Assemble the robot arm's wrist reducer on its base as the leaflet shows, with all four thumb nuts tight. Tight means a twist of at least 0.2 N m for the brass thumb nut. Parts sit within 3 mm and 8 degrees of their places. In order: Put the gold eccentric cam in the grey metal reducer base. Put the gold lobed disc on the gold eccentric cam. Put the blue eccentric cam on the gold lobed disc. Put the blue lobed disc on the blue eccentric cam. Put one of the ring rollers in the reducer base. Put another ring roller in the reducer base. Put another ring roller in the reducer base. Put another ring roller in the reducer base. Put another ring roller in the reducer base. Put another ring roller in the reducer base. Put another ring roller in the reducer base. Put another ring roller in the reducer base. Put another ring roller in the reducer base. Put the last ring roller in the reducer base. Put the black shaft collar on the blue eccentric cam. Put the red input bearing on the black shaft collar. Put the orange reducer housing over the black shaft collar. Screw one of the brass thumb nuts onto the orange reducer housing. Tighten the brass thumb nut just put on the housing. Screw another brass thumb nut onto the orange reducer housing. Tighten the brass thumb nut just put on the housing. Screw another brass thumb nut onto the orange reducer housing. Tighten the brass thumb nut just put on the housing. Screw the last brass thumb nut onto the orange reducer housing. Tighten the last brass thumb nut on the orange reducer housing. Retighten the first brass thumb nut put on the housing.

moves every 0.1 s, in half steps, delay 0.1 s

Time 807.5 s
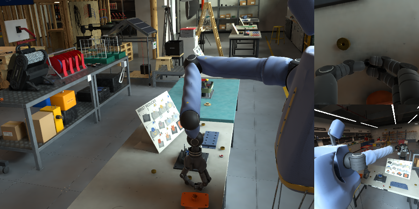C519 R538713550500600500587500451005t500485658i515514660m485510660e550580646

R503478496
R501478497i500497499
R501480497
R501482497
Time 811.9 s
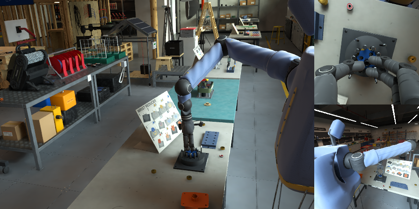C519 R539693611509600498484499401004t500485659i515513660m485509660e598561683

R501500497502500508500
hold
hold
R501498497
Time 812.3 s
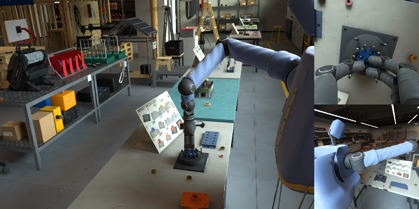C519 R539693611504600499484500401004t500485659i515513660m485509660e601562685

hold
hold
R503500496
R503502496
R501506497
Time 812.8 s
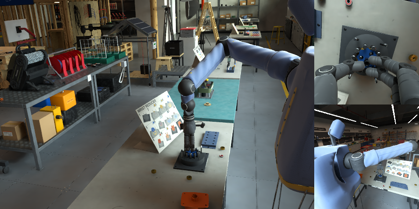C519 R539694611504600499484500401004t500485659i515513660m485509660e601562685

R501506497
R501504497
R501502497
Rt500501500i500499500
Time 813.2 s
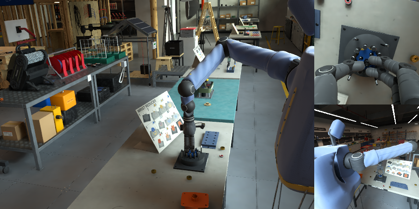C519 R539695611504600499484500401004t500485659i515513660m485509660e600563685

Rt500499500i500501500m500501500
Rt500498500i500502500m500503500
Rt500496500i500504500m500504500
Rt500495500i500505500m500505500
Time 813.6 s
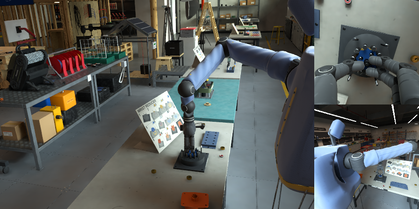C519 R539696611504600499484500401005t500484659i515514661m485509660e600564685

Rt500495500i500505500m500509501
Rt500498500
hold
Rm500503500
